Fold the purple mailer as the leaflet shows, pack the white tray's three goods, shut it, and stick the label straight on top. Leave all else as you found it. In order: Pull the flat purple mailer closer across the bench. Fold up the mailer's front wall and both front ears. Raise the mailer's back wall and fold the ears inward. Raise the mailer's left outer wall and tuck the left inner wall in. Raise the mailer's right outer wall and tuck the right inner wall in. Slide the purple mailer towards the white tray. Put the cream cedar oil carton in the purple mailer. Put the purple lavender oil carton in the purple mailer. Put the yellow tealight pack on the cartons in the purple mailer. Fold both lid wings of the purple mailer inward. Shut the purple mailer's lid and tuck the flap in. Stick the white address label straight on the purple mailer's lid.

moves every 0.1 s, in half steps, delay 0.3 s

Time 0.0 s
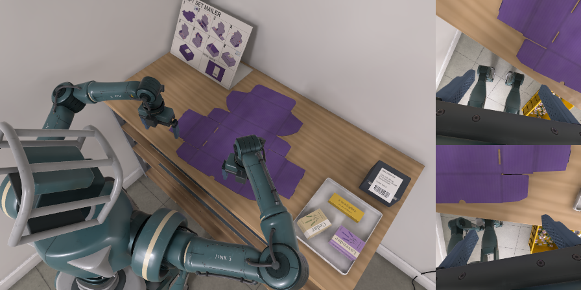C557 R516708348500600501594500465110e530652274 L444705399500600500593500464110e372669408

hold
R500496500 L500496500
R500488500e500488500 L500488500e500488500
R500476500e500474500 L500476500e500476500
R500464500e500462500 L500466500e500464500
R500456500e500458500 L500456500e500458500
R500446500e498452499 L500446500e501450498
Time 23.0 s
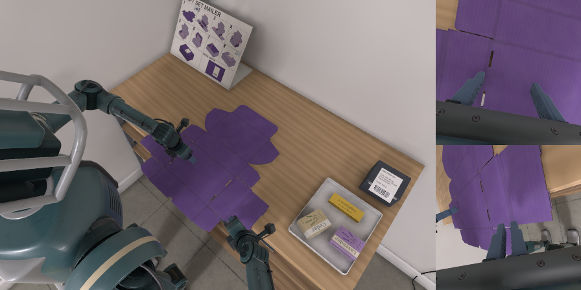C557 R506732323472567569551571452010e518653224 L466734389519596521573500432080e390671412

R471546486528494537500 L549506441494500505500
R466558490534494540500e462606505 L553514436493500507500
R463560495534496540500e444624510 L536526451
R456550505528498534500e441612516 L515534472
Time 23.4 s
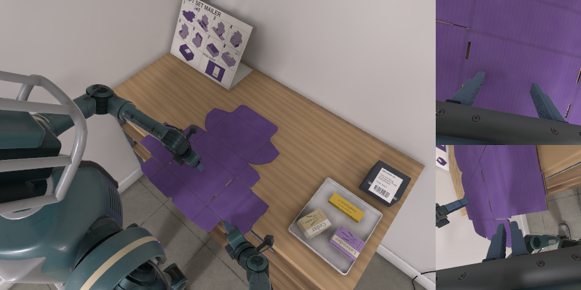C557 R502737321460552575540584463010e515663223 L473735381517597518573500432080e402673406

R445526529518498519500e451582518 L503534489
R444502543507498507540e464548508 L500528497
R466470531501500501540e482510492
R485456513501500501540e494490481
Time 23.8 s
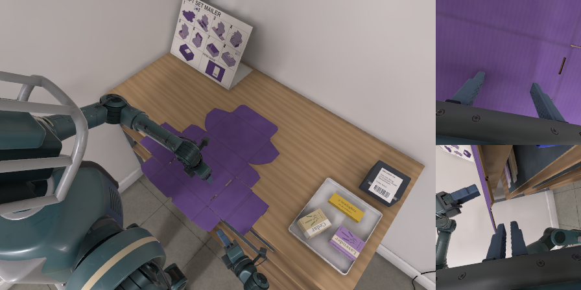C557 R494748321448522583516597485010e504685226 L479741372514598516573500432080e408677401

R491464511504500504540e494498487 L499510499
R487476515508500509535e483518499
R481484520512500513500e473532506
R475490523513500515500e464540511
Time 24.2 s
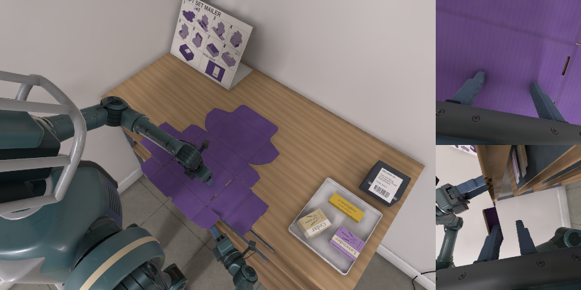C557 R488742327447518583514598487041e501686224 L479742372514598516573501432080e408677400

R467498530512500513500e460546518
R464500535509500510488e457546521
R463502536508500509500e458544522
R464504535505500506460e459540521
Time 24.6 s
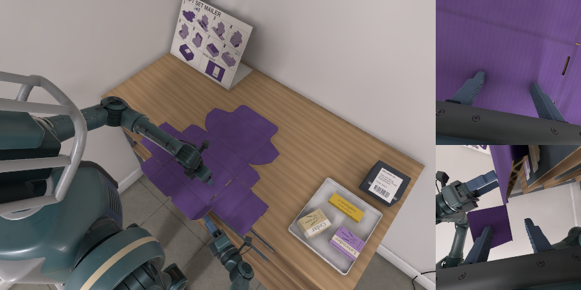C557 R483740331446506584505600496067e494694226 L479742372514598516573501432080e408677400

R466504534503500503460e462534518
R473504527500500500460e470524514
R482504516500500500464
R493506507
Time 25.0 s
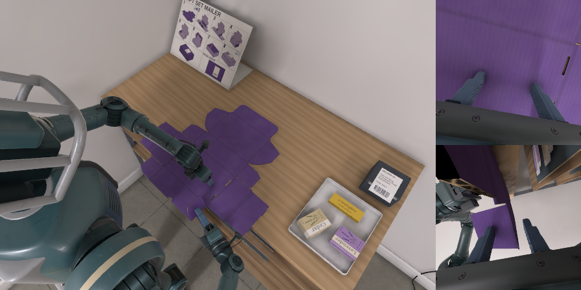C557 R475740338446500584500600500036e485702230 L479742372514598516573501432080e408677400

R499508501
hold
hold
R503506500
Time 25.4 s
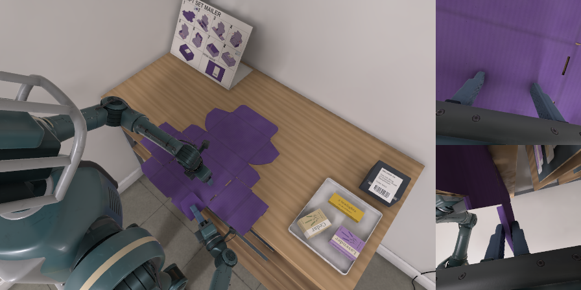C557 R473741340446500584500600500008e483704232 L479742372514598516573501432080e408677400

hold
hold
L481484509497502500460
L462462518496502498460
